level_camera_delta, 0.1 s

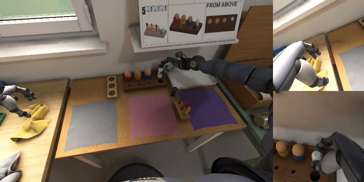R 153 512 565, -61 79 0, -8 -6 100, 23, tips 15 26 124, 24 64 125, 6 64 125, -10 43 56, -22 42 51. L -411 396 238, 16 98 6, 34 0 -94, 65, tips 15 -7 124, 24 -87 125, 6 -87 125, -10 -40 66, -21 -39 59. Base. Head -10 52. Camera 609, 0 79 62, 100 0 0

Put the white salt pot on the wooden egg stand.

R498501517500500500485t501514496i499494498m500493497r500500500l501499500 L500500500500500500501t500501500i500500500m500500500r500500500l500500500
